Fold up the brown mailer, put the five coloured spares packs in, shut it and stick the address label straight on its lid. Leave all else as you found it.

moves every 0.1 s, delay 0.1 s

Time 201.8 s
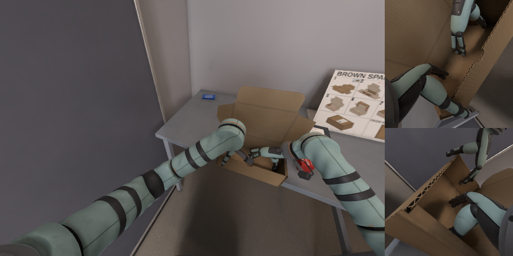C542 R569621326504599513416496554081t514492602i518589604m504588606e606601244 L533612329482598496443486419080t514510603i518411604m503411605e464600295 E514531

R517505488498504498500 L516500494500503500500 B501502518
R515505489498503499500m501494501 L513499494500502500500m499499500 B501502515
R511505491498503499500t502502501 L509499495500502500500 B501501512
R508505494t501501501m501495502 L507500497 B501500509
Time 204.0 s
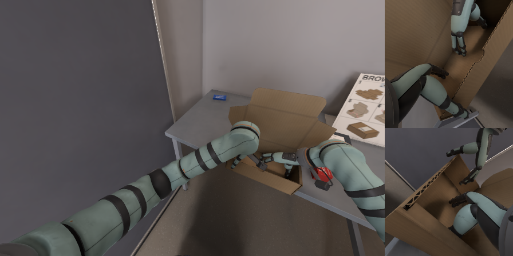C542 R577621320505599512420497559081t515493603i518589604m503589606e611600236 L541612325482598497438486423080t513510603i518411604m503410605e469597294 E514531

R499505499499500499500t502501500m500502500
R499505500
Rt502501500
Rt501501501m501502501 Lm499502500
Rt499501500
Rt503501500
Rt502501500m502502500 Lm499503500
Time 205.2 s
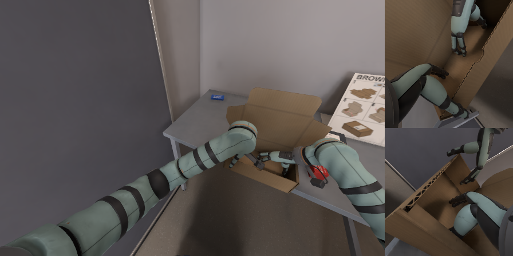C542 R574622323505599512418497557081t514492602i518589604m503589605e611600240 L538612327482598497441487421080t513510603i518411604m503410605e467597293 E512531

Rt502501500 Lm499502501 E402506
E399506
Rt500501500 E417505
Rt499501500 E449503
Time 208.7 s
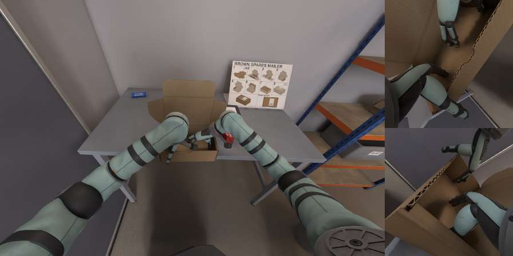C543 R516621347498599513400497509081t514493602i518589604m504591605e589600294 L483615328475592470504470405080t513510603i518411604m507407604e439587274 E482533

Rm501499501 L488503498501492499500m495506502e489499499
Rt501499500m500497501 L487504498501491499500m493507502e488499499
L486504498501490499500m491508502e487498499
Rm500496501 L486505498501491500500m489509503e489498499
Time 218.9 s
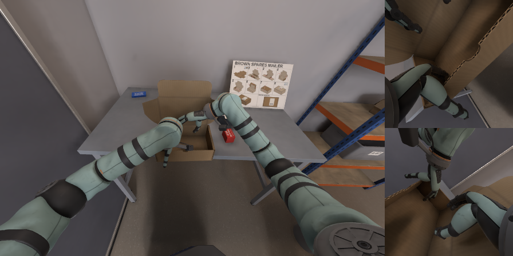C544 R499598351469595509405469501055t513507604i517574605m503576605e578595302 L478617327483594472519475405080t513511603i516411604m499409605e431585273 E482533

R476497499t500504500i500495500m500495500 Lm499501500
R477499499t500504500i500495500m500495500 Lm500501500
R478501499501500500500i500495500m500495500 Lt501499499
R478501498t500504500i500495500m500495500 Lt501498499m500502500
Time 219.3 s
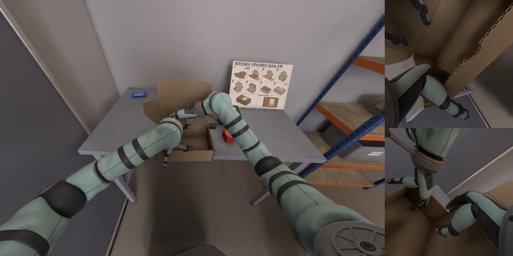C543 R489596352464593508407464500044t513512604i517568605m503570605e571596304 L478618327483594472519475405080t513511603i517411604m501409605e431585273 E482533

R479501499i500495500m500495500 Li504499499m501502500
R478501499t500504500i500495500m500495500 Lt500497500
R478500499t500504500i500495500m500495500 Lt500497501m502501501
R485500498t500504500i500495500m500495500 Li503498499
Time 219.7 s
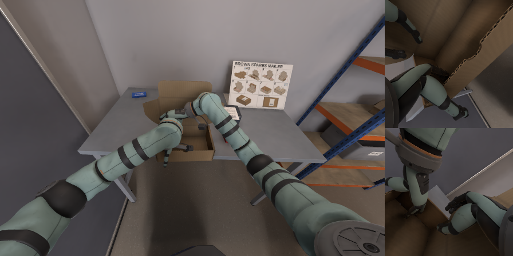C543 R479597351464593508407464499034t513516604i517562605m503564605e564596305 L478618327483594472519475405080t514509602i518412604m502410605e431585273 E482533

R494499499t500504500i500495500m500495500 Lt499498501
Rt500504500i500495500m500495500
Rt500504500i500495500m500495500
Rt500504500i500495500m500495500 Li502497499m501500500
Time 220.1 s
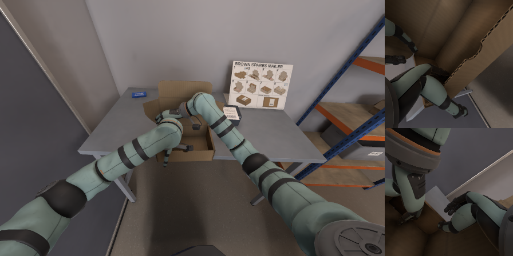C543 R476597351464593509407464499024t513520604i517556605m504558605e561595306 L478618327482594472520476405080t513507603i519412605m503411605e431585273 E482533

R500499499t500504500i500495500m500495500 Lm502500500
Rt500504500i500495500m500495500 Li501497499
Rt500504500i500495500m500495500 Li501497499
Rt500505500i500494500m500495500
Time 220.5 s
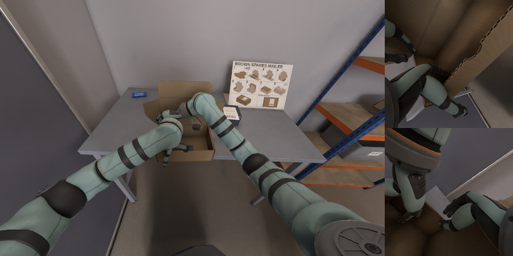C543 R476597351464593509407464499014t513525605i517550605m504552605e561596306 L478617327483594472520476405080t513506603i519411604m504410605e431585274 E482533

Rt500505500i500494500m500494500
Rt500505500i500495500m500494500
Rt499505500m500494500
Rt499505500
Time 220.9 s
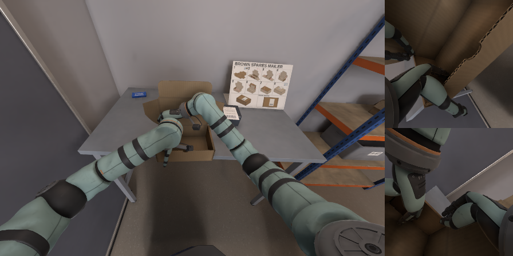C543 R476597351464593509407464499002t513530605i517544606m504545606e561596306 L478617327483594472520476405080t513506603i518411604m504410605e431585274 E482533

Rt500505500 Li501498499
Rt501509497i500493497m500497498
Rt502517493i499488495m500494497 Li500498499
Rt501513494i499490496m500496497
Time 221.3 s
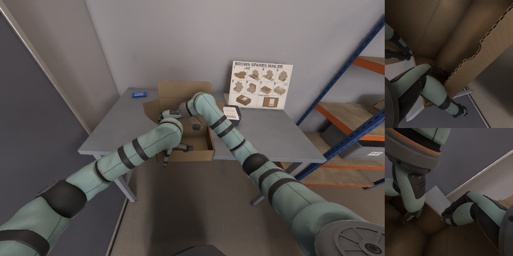C543 R476597351464593509407464499000t513534605i518542606m503542605e561596306 L478617327483594472519476405080t513506603i518411604m504411605e431585274 E482533

Rt501508497i499494498m500498499 Lm499500500
Rt501501499i500497499m501500500
hold
Ri500498499 Lt501500500
Li501499499
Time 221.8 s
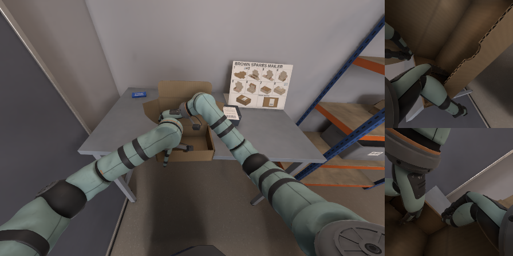C543 R476597351464593509407464499000t512534604i518541605m504541605e561596306 L478617327483594472519476405080t513506603i517410604m503411605e431585273 E482533

Li501500499
Li501501500
Li501503501
Rt500504499i501500500 Li501505502
Li501507502
Rt500503499 Li501509503m500499500
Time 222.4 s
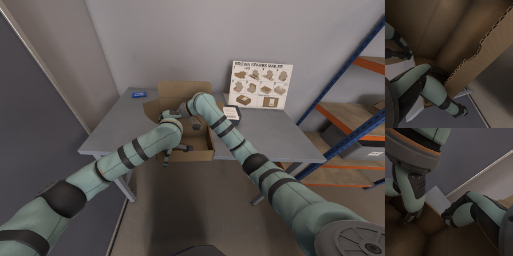C543 R476597351464593509407464499000t512534604i518540605m504540605e561596306 L478617327483595472519476405080t514506603i518411603m503411605e431585273 E482533

Li501510503
Li500512503
Li500513503
Li500514503
hold
Ri500501500
Lt499500500
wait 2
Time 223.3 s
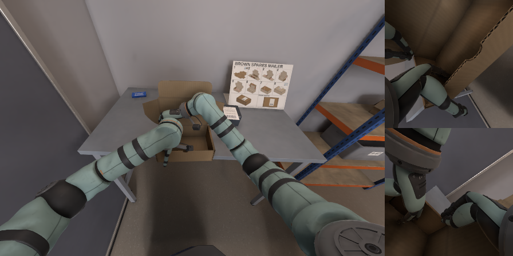C543 R476597351464593509407464499000t512533604i518540605m504540605e561596305 L478617327483595473519476405080t513506603i517416605m503410605e431585273 E482533

hold
Li501510502
hold
Lt501500500
hold
hold
hold
Li502509501
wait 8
Lt499499500
Li501507501
hold
hold
hold
hold
Li500506501
hold
R496499500 Lt501500500
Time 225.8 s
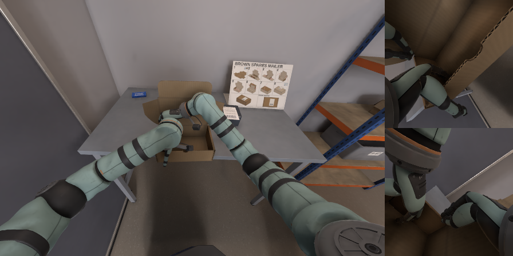C543 R476597351464593509407464499000t512533604i518540605m504540605e561596305 L478617327483595473519476405078t513506603i518420606m503410605e431585273 E482533

R489500501
R485503502
R488507501
R493509500
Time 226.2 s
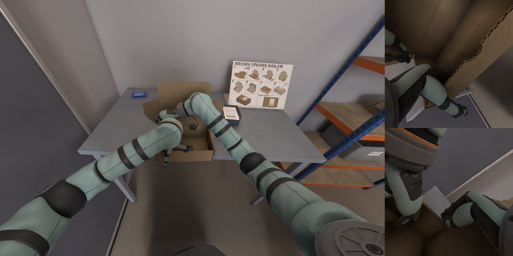C543 R472598352464593508407464499000t512533604i518540605m504540605e558595306 L478617327483595473519476405078t513506603i517419606m503410605e431585273 E482533

R498509500
R500508499
R500507499
R499508499i500499499m500499500
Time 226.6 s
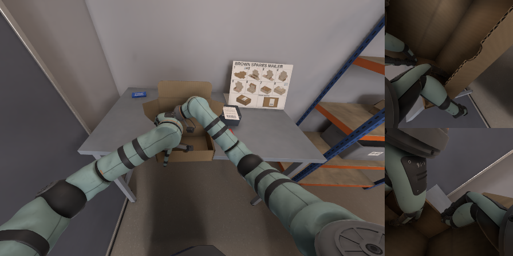C543 R470602352464593509407464499000t512533604i518540605m504540604e557597305 L478617327483595473519476405078t514506603i517419606m503410605e431585273 E482533

R499512499
R499514500 Li501507501
Ri500501500m500501500
hold
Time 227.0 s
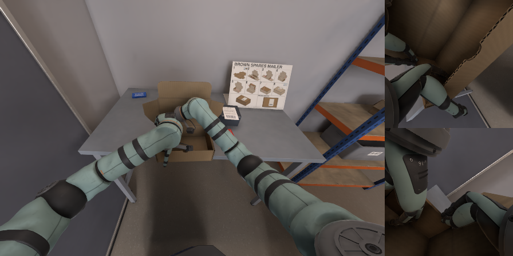C543 R470602353463592509407463499000t512533604i518540605m504539604e556597305 L478618327483595472519476405079t514506603i517419606m503410605e431586274 E482533

hold
R498514500
hold
hold
hold
hold
Lt499500500
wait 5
Lt501500500
Li502507502
hold
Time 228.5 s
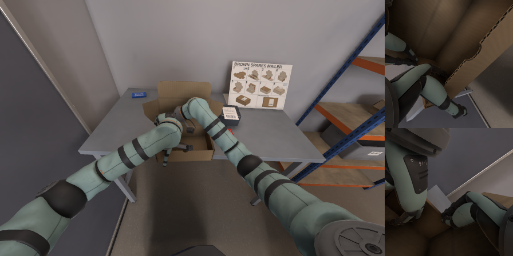C543 R470602353463592509407462499000t512533604i518540605m504540604e556597306 L478618328483594472520476405079t513506603i517419606m503410605e431585274 E482533

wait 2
Li501505501
hold
Li501504500
Ri501501500 Li501503500
Li502502500
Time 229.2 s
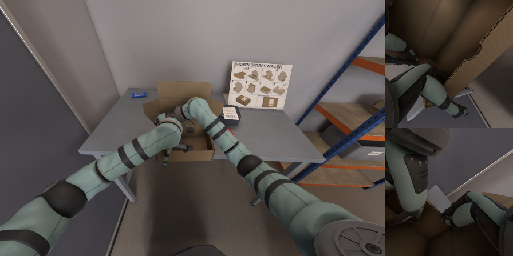C543 R470602353463592509407462499000t512533604i518540605m504540604e556597306 L478617328482594472520476405079t514506603i518420607m503410605e431585274 E482533

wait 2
Li501503501
R499513499t500502498
R499505499t499493501i502511503m499510503
R499496499t499472503i503530504m499531505e497499501 Li501501500
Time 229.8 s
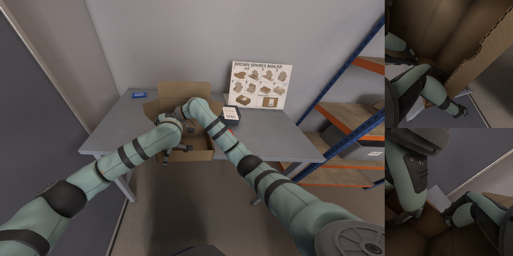C543 R470602353463592509407463500000t512533604i519541605m504541604e556597306 L478617328483594472520476405079t514506603i517420606m503410605e431585274 E482533

R503489499t499461501i502546500m499542503
R510484499t501462497i499540497m500539499 Li502499500
R520487499i498525495
R527492499t501489497i498510497m501511497 L500503497t499500500i502499500
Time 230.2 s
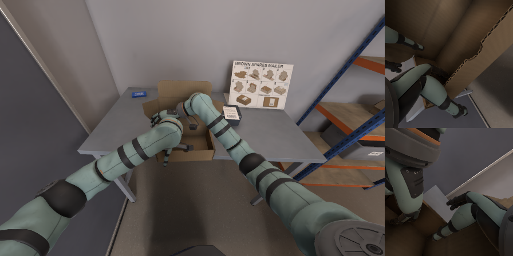C543 R474597352464593509407464499076t511495605i520584606m503583608e558596306 L478617327483595472519476405078t514506603i517420607m503410605e431585273 E482533

R529496499 L503500497i502498499
R529497499t501499500m500502499 L507495496e502491505
R529496499i499500500 L507485496t500502501i501498499e498481509
R528496498 L504474495t500504501i499495499e497478509
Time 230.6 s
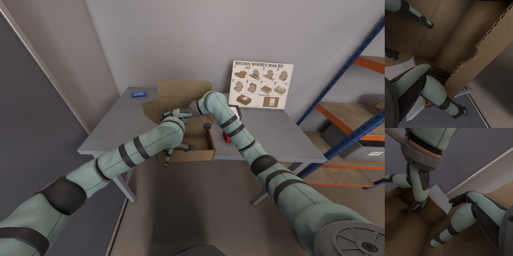C544 R487596351464593509407464499081t512488603i519590604m504590605e568596304 L480615325483594471519475405079t513506603i519418606m503410605e432583274 E482533

R518497498t500501500i499499500 L501468493i499494499
L499465491t500502500i499494499e492470508
L495462490e487461507
L492462489e486462505
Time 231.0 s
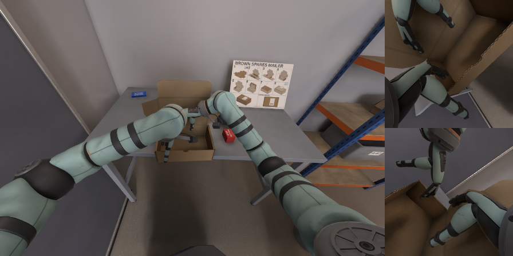C544 R493595351464593509407464499081t513489603i518589604m503590605e574595303 L480602323483594471519475405080t513510603i518411604m503410605e428571278 E482533

L494474492
L498490496
hold
hold
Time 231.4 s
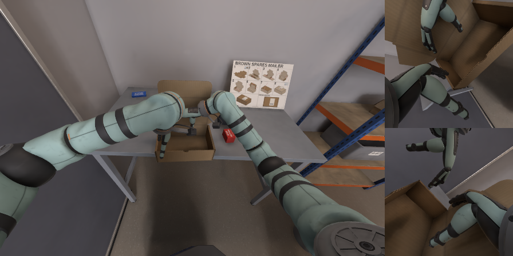C544 R493595352464593509407464499081t512489603i518589604m503590605e574595303 L479593320483594471519474405080t513511603i518411604m503410605e424560279 E482533

hold
hold
L499499498
R498499498 L498500498
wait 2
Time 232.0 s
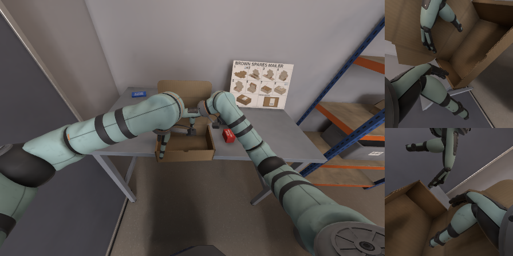C544 R493595351464593509407464499081t512489603i518589604m503590605e574595303 L478593320483594471519474405080t513511603i518411604m503410605e424560279 E482533

hold
hold
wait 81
R502511502510499492500 L490481491t500496501i500503501m500504500e486478498
R504524505520498483500 L480465486501502499500t500491501i500509501m500509500e474466494
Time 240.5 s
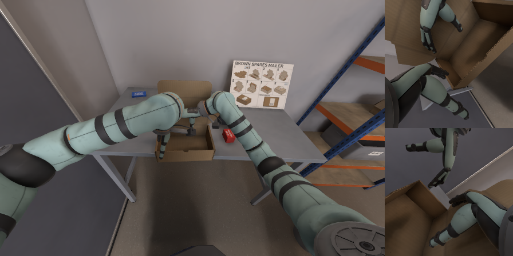C544 R493596352466593511406466498081t512489603i518589604m503590605e574595303 L478593320483594470519474405080t513511603i518411604m503410605e424560279 E482533

R503528505522498481500 L476467494503508495500t500487501i500511501m500512500
R503528504521498482500 L477476506504514492500t500493501i500506501m500499500
R502532505516498486500 L480486516505518490500t500493502i500504501m500501500
R501532506510499492500e493514490 L482494522506519489500t500504499i500501500m500503500
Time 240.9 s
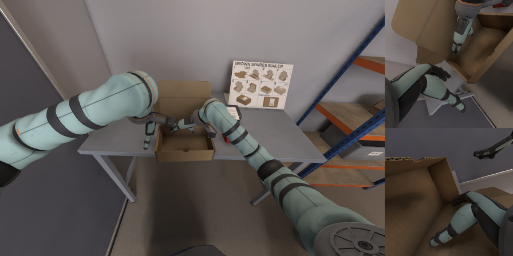C543 R496609356490591540401494489081t512489603i518589604m503590605e574598302 L469580320487597478502478402067t513499606i518421606m503417605e413555276 E482533

R501521509505500496500e492509494 L483497524507520489500t500503498i500502499m500505500
R500508512 L483497523508520489500t500502499m500505500
R500500514500501500500 L483498523508520489500t500498500i500502500m500504500
R500498515500502500500 L483498524508520489500t500496500i500501500m500503500e508525495
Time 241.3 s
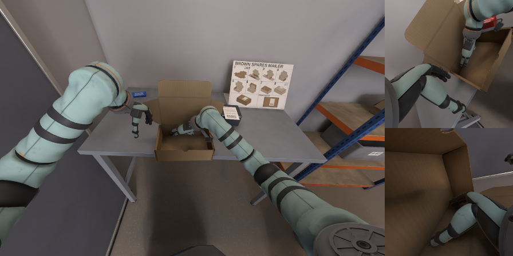C544 R496618361495589545401500488081t512489603i518589604m504590605e572601299 L462579331500599490470490405066t513501605i518423605m503422605e411573271 E482533

R501498515500502500500 L483498524508520489500t500491501i500506501m500502500e509517498
R501498516500502500500 L483498524508519489500t501480500i500514500m500506500e509509500
R501498516501503500500 L484497523508519489500t500500499i500499500m500500499
R501498516 L484497523507520489500t500496500i500502500m500502500
